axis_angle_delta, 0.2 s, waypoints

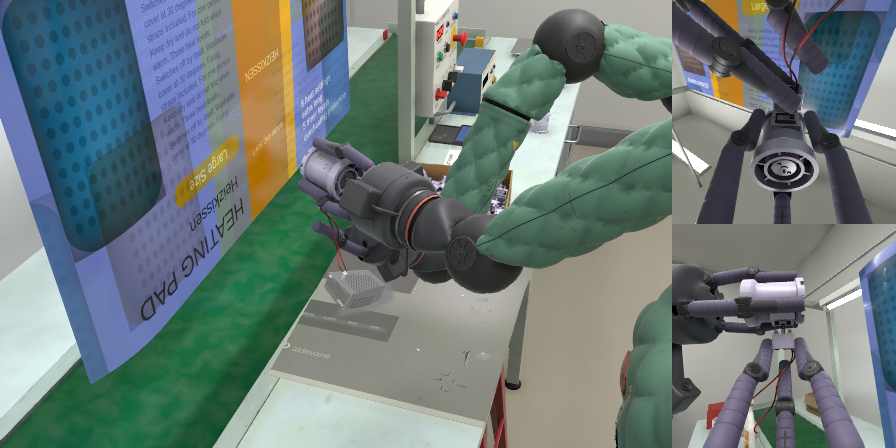R 562 201 470, 38 67 64, 60 -71 38, 25. L 568 196 530, 88 -48 1, 41 75 -51, 48. Camera 259 896 937, 33 -78 -54, -93 -36 -5

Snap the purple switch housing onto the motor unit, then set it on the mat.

right position: 0.0 0.0 0.1; gripper: 0.0
left position: 0.0 0.0 0.0; gripper: 3.8
